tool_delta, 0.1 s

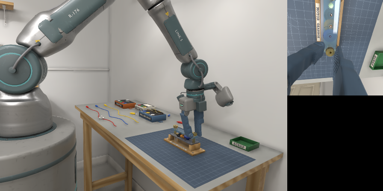R 219 267 732, 15 99 7, 92 -16 36, 25. Base. Camera 344, 1 17 98, 100 -4 0

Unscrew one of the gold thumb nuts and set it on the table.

R495498499500490553500
